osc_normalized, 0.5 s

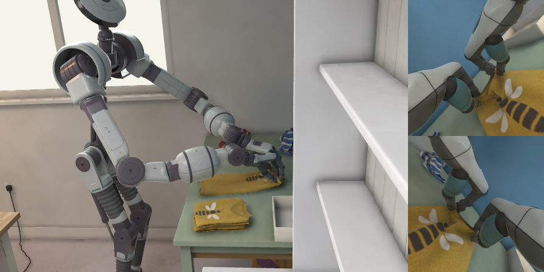R 822 -31 827, 46 10 -88, 67 61 42, 0, tips 22 45 154, 26 67 156, 5 63 155. L 798 65 827, 45 10 -89, -88 22 -43, 0, tips 19 -43 153, 28 -63 155, 7 -64 155. Base. Camera 997 -1744 1685, -26 90 -35, 96 26 -7

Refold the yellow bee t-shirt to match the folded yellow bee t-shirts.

[0.136, 0.371, -0.024, 0.005, 0.008, 0.296, 1.00, 0.000, 0.000, 0.000, 0.000, 0.000, 0.000, 0.000, 0.000, 0.000, 0.017, 0.322, -0.016, 0.002, 0.010, 0.302, 1.00, 0.000, 0.000, 0.000, 0.000, 0.000, 0.000, 0.000, 0.000, 0.000, 0.000, 0.000, 0.000]
